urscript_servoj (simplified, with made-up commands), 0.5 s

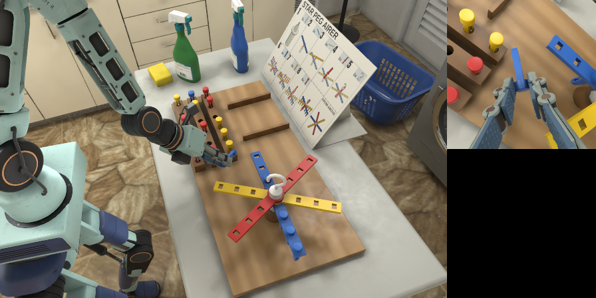R joints -50 29 -42 145 146 29 -8, 462 83 102, 57 12 -81, 73 -52 44, 21. Torso joints 397. Base. Camera 419 -509 843, 6 65 -76, 98 -18 -8
servoj([-0.8656, 0.5023, -0.7385, 2.5387, 2.5514, 0.5142, -0.1414])
rq_move(216)
set_torso([0.397])
set_base([0.000, 0.000, 0.0000])

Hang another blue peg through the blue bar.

servoj([-1.2485, 0.6553, -1.1410, 2.5455, 2.5259, 0.6408, -0.8857])
rq_move(255)
